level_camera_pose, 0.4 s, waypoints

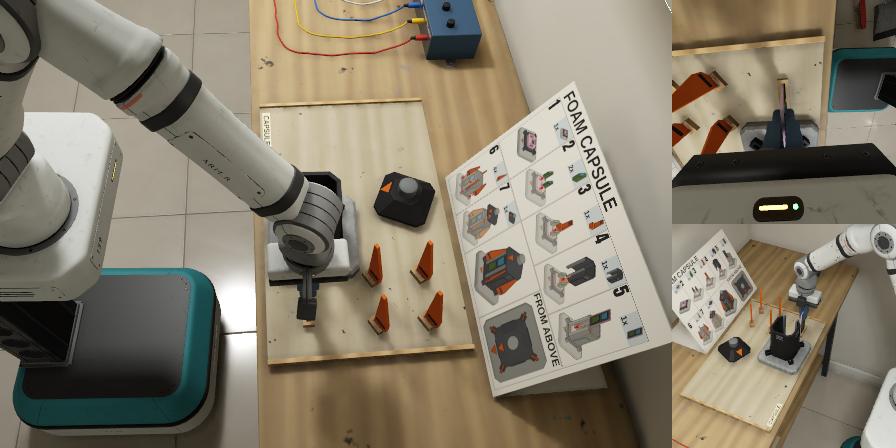R -9 810 333, 0 100 0, -100 0 -9, 4. Base. Camera 911, 4 87 48, 100 -4 0
R498703333500600500400500491004 B500500500

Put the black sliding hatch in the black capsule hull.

R499672340498600502413500451000
